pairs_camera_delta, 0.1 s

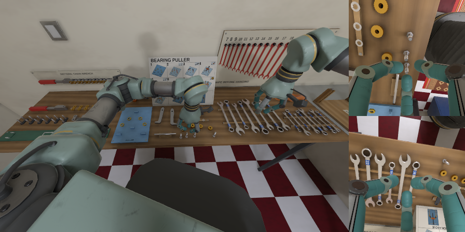R 364 -28 494, 1 65 76, -94 -25 22, 20, tips 0 -23 145, 14 8 144, -14 8 144. L 69 61 581, 1 65 76, 66 57 -50, 19, tips 0 22 144, 13 -8 143, -13 -8 143. Base. Head 19 48. Camera 565, -1 -65 -76

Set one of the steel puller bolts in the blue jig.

R: position x=+0 y=+0 z=+0 grip=+13 thumb thumb_x=+0 thumb_y=-2 thumb_z=+2 index index_x=+8 index_y=+5 index_z=+3 middle middle_x=-8 middle_y=+5 middle_z=+3 | L: position x=+0 y=+1 z=-1 grip=+14 thumb thumb_x=+0 thumb_y=+3 thumb_z=+3 index index_x=+8 index_y=-5 index_z=+3 middle middle_x=-9 middle_y=-5 middle_z=+3
